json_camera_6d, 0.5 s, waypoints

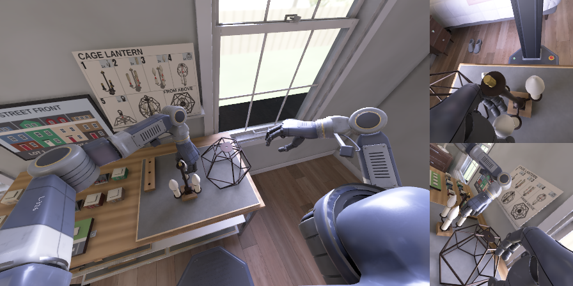R 222 9 525, -32 53 79, -86 -51 0, 36, tips 15 21 124, 23 72 125, 6 72 125, -10 40 66, -21 39 59. L -139 102 626, -36 56 74, -75 -65 13, 40, tips 14 -19 124, 24 -74 125, 6 -74 125, -10 -41 60, -22 -40 54. Base. Camera 707, 0 -68 -74
{"right": {"position": [0.222, 0.009, 0.525], "rotation": [-0.397, 0.678, -0.618, -0.861, -0.508, -0.003], "gripper": 0.036, "thumb": [0.015, 0.021, 0.124], "index": [0.023, 0.072, 0.125], "middle": [0.006, 0.072, 0.125], "ring": [-0.010, 0.040, 0.066], "little": [-0.021, 0.039, 0.059]}, "left": {"position": [-0.139, 0.102, 0.626], "rotation": [-0.552, 0.515, -0.656, -0.753, -0.646, 0.126], "gripper": 0.040, "thumb": [0.014, -0.019, 0.124], "index": [0.024, -0.074, 0.125], "middle": [0.006, -0.074, 0.125], "ring": [-0.010, -0.041, 0.060], "little": [-0.022, -0.040, 0.054]}, "base": [0.000, 0.000, 0.000]}

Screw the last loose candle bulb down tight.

{"right": {"position": [0.222, 0.009, 0.526], "rotation": [-0.397, 0.678, -0.618, -0.862, -0.508, -0.003], "gripper": 0.035, "thumb": [0.016, 0.021, 0.124], "index": [0.023, 0.072, 0.125], "middle": [0.006, 0.072, 0.125], "ring": [-0.010, 0.040, 0.066], "little": [-0.022, 0.040, 0.059]}, "left": {"position": [-0.140, 0.100, 0.628], "rotation": [0.197, 0.626, -0.754, -0.927, -0.132, -0.351], "gripper": 0.040, "thumb": [0.014, -0.018, 0.124], "index": [0.024, -0.074, 0.125], "middle": [0.006, -0.074, 0.125], "ring": [-0.010, -0.040, 0.065], "little": [-0.021, -0.039, 0.057]}, "base": [0.000, 0.000, 0.000]}
